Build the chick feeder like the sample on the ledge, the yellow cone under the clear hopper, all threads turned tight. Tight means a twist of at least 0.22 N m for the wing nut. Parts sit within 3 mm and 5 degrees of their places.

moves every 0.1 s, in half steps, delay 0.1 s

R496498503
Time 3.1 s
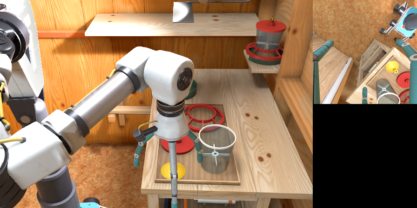C535 R509649391500600500493500600175t500404700i583548700m417548700e433595343

R496502503e495510497
R498516504e497536501
R499534502e500560504
R499544502e500568504
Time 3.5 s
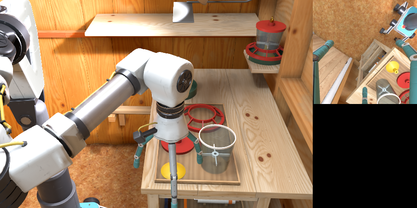C535 R509652391500600500492500600175t500404700i583548700m417548700e434600343

R497540501e498566504
R496522503e499550502
Re499526502
R498498504
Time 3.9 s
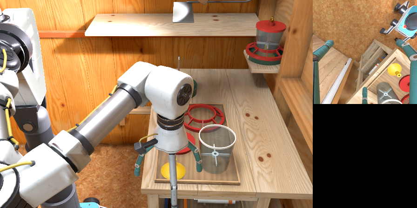C535 R509658391500600500493500600175t500404700i583548700m417548700e434610344

hold
hold
hold
hold
B499505500
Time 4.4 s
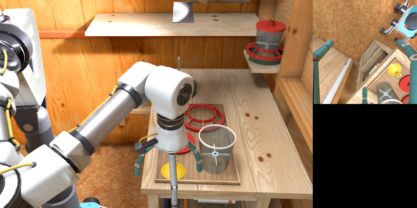C535 R509658391500600500492500600175t500404700i583548700m417548700e434610344

B496515500
B493529500
B490541501
B487551501
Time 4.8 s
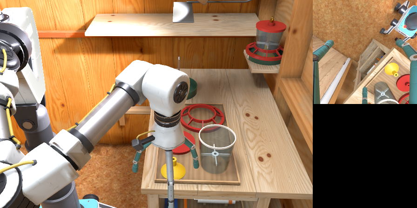C535 R506659401500600501492499600175t500404700i583548700m417548700e432610356

B485557501
B485559500
B486557500
B487552501
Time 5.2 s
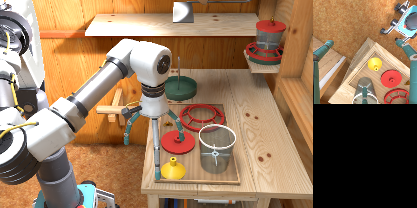C535 R497657429500600500492500600175t500404700i583548700m417548700e424610381

B488544501
B491534500
B494522500
B498510500
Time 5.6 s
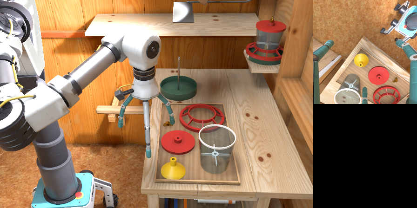C535 R491657445500600499492501600175t500404700i583548700m417548700e417609396

hold
hold
hold
hold
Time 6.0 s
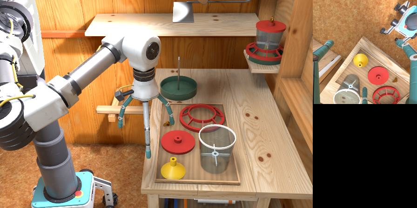C535 R492658442500600500492500600175t500404700i583548700m417548700e417609396

hold
hold
hold
hold
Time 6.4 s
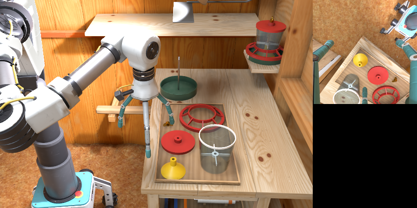C535 R492658444500600500492500600175t500404700i583548700m417548700e418610397

hold
hold
R500502504t500505500i496498500m504498500
R504508509t500510500i491495500m509495500
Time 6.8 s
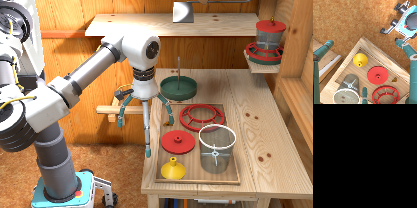C535 R492658444500600500492500600173t500407700i580546700m420546700e418610397

R512516513t500512500i490494500m510494500
R517524515t500511500i491495500m509495500
R524536519500496500500t500511500i491495500m509495500
R530544520500488500500t500511500i491495500m509495500
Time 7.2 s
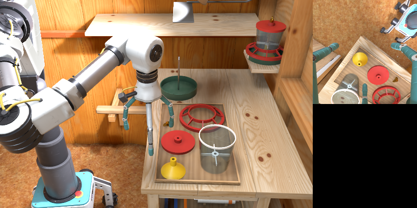C535 R496664447500600500491500600142t500423700i567539700m433539700e421613399

R538548517500466500500t500511500i491495500m509495500
R542552515499446497500t500511500i491494500m509494500
R543552513499432497500t500511500i490494500m510494500
R541554512499426497500t500511500i490494500m510494500
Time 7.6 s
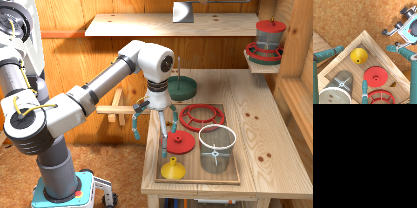C535 R503673449500600500464500593117t500436700i557533700m443533700e426619403

R542552510500422500500t500511500i490495500m510495500
R538552508500422500500t500511500i490495500m510495500
R532544507501424498500t500511500i490494500m510494500
R522536505499430497500t500512500i490494500m510494500
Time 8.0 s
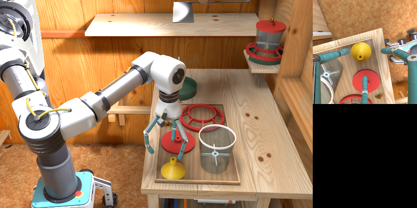C535 R511683450499600501421499561084t500453700i542525700m458525700e430623408

R516526504499448497500t500512500i490494500m510494500
R510518503498470499500t500501500i499499500m501499500
Rt500511498i485492498m514492498
R501502503501496498500t500503500i498499500m502499500
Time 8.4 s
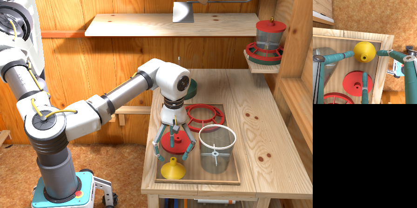C535 R513687450499600500411500545058t500464699i531518699m469518699e432624409

Rt500503500i497498500m504498500
hold
R497496501
hold
hold
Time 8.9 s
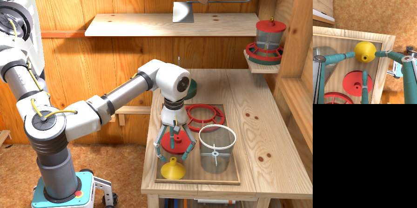C535 R513687450500600500410500545060t500464699i532518699m469518699e431624409

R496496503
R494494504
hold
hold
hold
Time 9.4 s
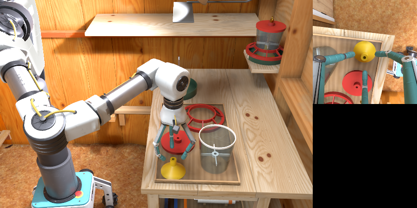C535 R513686450500600500411500545060t500464699i532518699m469518699e431624409

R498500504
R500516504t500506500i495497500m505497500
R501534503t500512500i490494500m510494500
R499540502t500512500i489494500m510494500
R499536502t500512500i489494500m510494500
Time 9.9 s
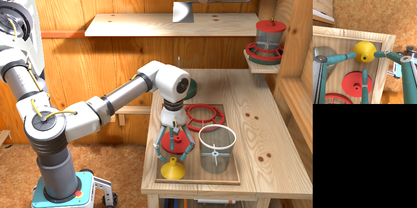C535 R513690450500600500411500545043t500473699i525514700m476514700e431626409

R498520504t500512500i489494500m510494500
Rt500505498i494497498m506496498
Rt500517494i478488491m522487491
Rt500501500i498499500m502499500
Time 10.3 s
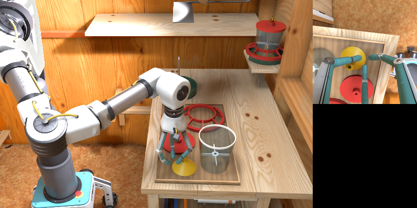C535 R513694451500600500411500545010t500488697i509506697m490505697e431627410

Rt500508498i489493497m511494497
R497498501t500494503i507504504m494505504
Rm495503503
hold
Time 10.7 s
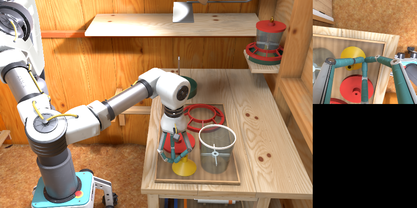C535 R513694451500600500411500545006t500489698i508504698m493504698e431627409

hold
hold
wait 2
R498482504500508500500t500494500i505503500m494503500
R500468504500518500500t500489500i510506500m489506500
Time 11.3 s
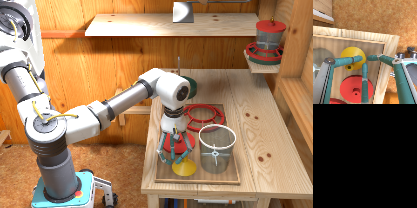C535 R513693451500600500412500547021t500482699i515508699m485508700e431627409

R509450509500532500500t500485500i514508500m486508500
R518446514500544500500t500484500i515509500m485509500
R533456519500552500500
R539476520499552502500t500494500
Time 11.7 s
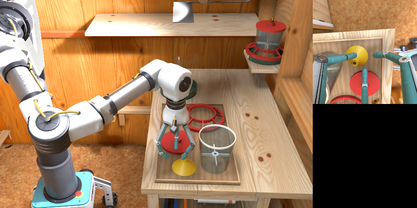C535 R518685453500600501428500569058t500465699i531518699m469518700e434626412

R537496519499542502500
R530506515498530499500
R515506510498518499500
hold
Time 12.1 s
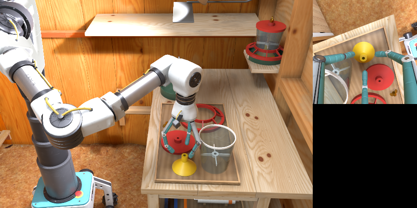C535 R523686455500600500442500581060t500464699i532518699m468518700e440628417

R499498502
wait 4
R498498504
hold
hold
R499516502t500505500i495497500m505497500
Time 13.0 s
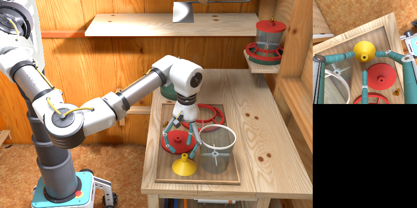C535 R523687455500600500442500581060t500464699i532518699m468518700e440628418

R499534502t500511500i490494500m510494500
R499544502t500511500i490494500m511494500
R499536502t500511500i490494500m511494500
R499520502t500511500i490494500m511494500
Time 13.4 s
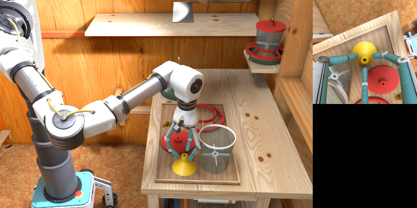C535 R523694455499600500442500581030t500478699i519511699m482511700e440630418

Rt500503500i496497499m505497499
Rt500515495i480489492m520488492
R497498501t500503500i497498500m502499500
Rt500510497i488493496m513493495
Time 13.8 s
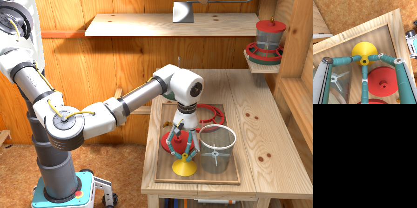C535 R523695455500600500442500581017t500483698i513508698m488507698e439631419

Rt500525491i471482486m530483485
Rt500538481i454473471m546473470
R496494503t500537482i455472472m544473472
R494480508i456471472
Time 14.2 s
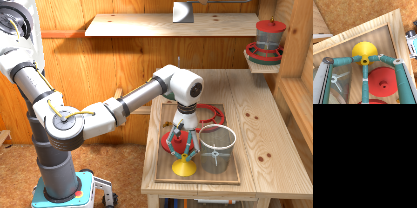C535 R523694455500600500442500581014t500486697i511509698m491507698e439631418

R487462516t500535484i456469471
R471446539
R454438564
R438442585500498500500e502482492
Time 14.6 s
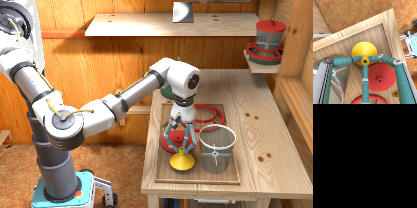C535 R519687461500600500442500581014t500486697i512509698m491507698e439629418

R432452598500496500500e508474493
R428462605500494500500e514464494
R428466609502492501500e521470504
R434468612501490503500i457468471m542472473e532470516
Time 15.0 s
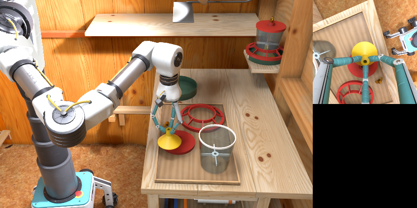C535 R506679482501600500439501579014t500486697i512509698m491507698e442624417

R439470615501490503500e539468524
R446470619502490501500e548470538
R453470622502488501500e553468545
R461468624502488501500e560462558
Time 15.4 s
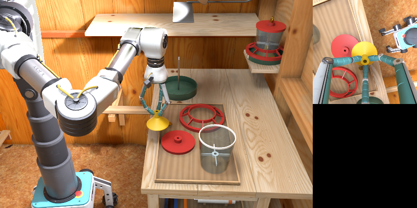C535 R497674503500600500433500574014t500485697i512508698m492507698e451619424

R470466624500488500500e565452567
R479462624500490500500m540472474e563458579
R487458626502488501500e561454587
R495454623502488501500e557446590
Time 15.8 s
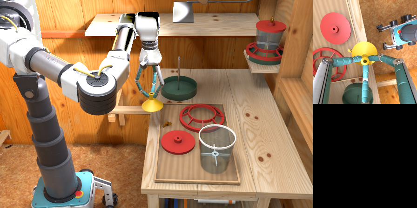C535 R494667526500600500428500569014t500485697i512508698m492507698e463611439

R503448623500488500500
R507442618500490500500e547442602
R512436616502490501500i456468470e539434600
R521434612503490499500e530434599
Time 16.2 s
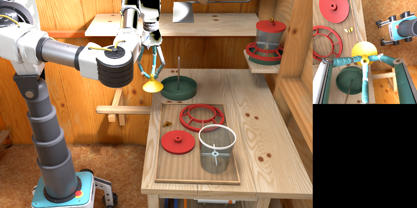C535 R495658545500600500424500565014t500485697i512508698m492507698e473600458

R528434608503488499500
R539440608501488498500
R548446608501488498500
R563460606501490498500
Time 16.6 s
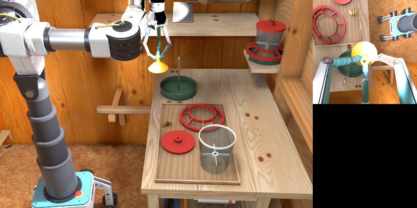C535 R504647567500600500419500558014t500485697i512508698m492507698e476591478

R573474603501492498500
R581492593501494498500
R582502582501496498500m539472475
R569508562
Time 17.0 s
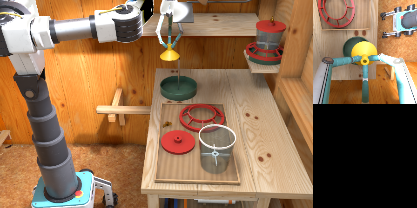C535 R519645583499600500417499555014t500485697i512508698m491506698e475587502

R550510543
R527506523
hold
R502498501
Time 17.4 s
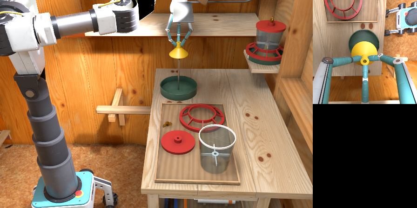C535 R524646588500600500417499555014t500485698i512508698m491506698e472587512

hold
hold
hold
Rt501535484i456468469m538473475
hold
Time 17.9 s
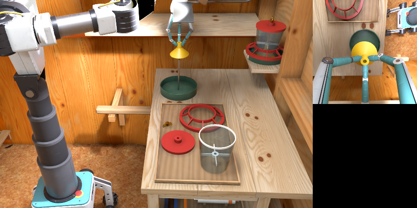C535 R524647587500600501417500555014t500485698i512507698m491506698e472587512

R496500500
hold
hold
hold
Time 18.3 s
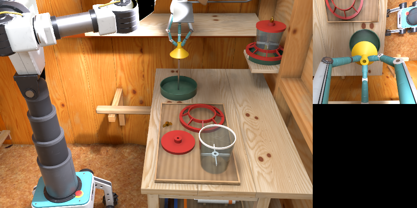C535 R524647587500600501417500555014t500484698i512507697m491505698e472587511

R495502504t501536484i458468470m538474476
R496508507497500501500
R496512507
R497510505
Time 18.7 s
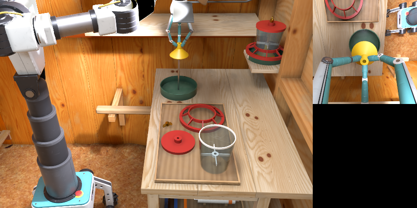C535 R524649588499600499417500555014t500484698i512507697m491505698e472588513

R496510503
R497508501
R497506501
hold
